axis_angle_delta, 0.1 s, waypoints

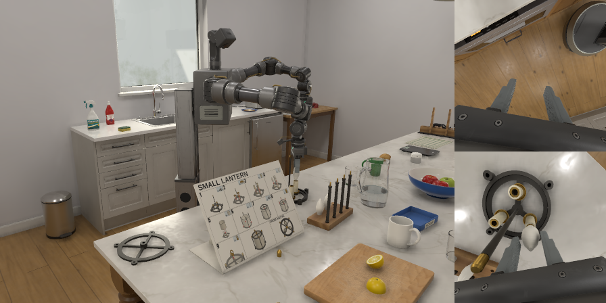R 473 -267 134, 1 0 -100, 0 100 0, 36. L 589 402 271, 0 0 -100, -99 -13 0, 50. Base. Camera 239 -1911 683, -6 96 -27, 100 6 0

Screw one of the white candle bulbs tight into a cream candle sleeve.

right position: 0.0 0.0 1.1; rotation: 0.00 0.01 1.00 7.0
left position: 0.0 -0.1 0.0; rotation: -0.52 0.84 0.18 0.1
base: 0.0 0.0 0.0
